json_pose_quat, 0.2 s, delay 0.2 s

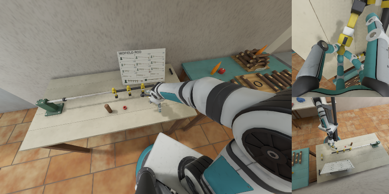R 387 340 933, 35 14 -93, 83 -50 24, 16, tips 0 -16 144, 90 -30 145, 10 14 145, -9 12 144, -89 -29 145. Base. Camera 2 222 1563, 48 26 -84, 48 -88 0
{"arm": {"position": [0.387, 0.340, 0.933], "rotation": [0.032, 0.844, 0.501, 0.190], "gripper": 0.016, "thumb": [0.000, -0.016, 0.144], "index": [0.090, -0.030, 0.145], "middle": [0.010, 0.014, 0.145], "ring": [-0.009, 0.012, 0.144], "little": [-0.089, -0.029, 0.145]}, "base": [0.000, 0.000, 0.000]}

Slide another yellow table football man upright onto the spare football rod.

{"arm": {"position": [0.416, 0.334, 0.941], "rotation": [0.199, 0.696, 0.657, 0.212], "gripper": 0.001, "thumb": [0.000, 0.006, 0.129], "middle": [-0.003, -0.005, 0.131], "ring": [0.004, -0.004, 0.131]}}
